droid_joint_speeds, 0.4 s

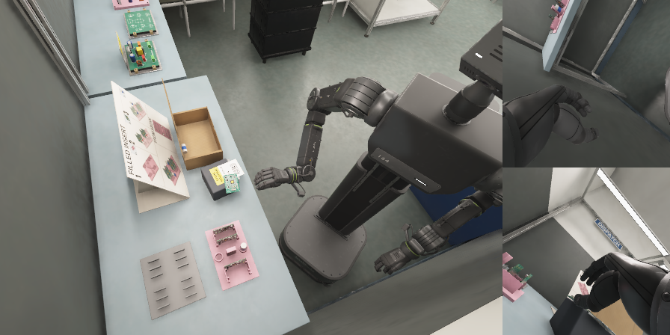R joints -38 31 -17 111 -107 -69 122, 333 -341 953, 80 -49 -35, 33 -14 93, 24, tips 12 21 104, 18 57 105, 3 58 105, -11 58 102, -23 60 92. L joints -49 18 -10 129 -1 -43 -19, 223 187 818, 11 26 -96, -81 58 7, 28, tips 12 -19 105, 19 -59 105, 6 -60 105, -8 -33 55, -18 -33 50. Torso joints 840. Base. Camera 728 -132 1839, -43 -28 -86, -63 77 7

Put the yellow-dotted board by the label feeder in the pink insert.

[0.15, -0.19, 0.28, -0.24, -0.02, 0.20, 0.17, 0.71, 0.000, 0.000, 0.000, 0.000, 0.000, 0.000, 0.000, 0.000, 0.000, 0.000, 0.000, 0.000, 0.000, 0.000, 0.000, 0.00, 0.00, 0.00, 0.00, 0.00, 0.00, 0.00, 0.67, 0.000, 0.000, 0.000, 0.000, 0.000, 0.000, 0.000, 0.000, 0.000, 0.000, 0.000, 0.000, 0.000, 0.000, 0.000, 0.001, 0.000, 0.000, 0.000]
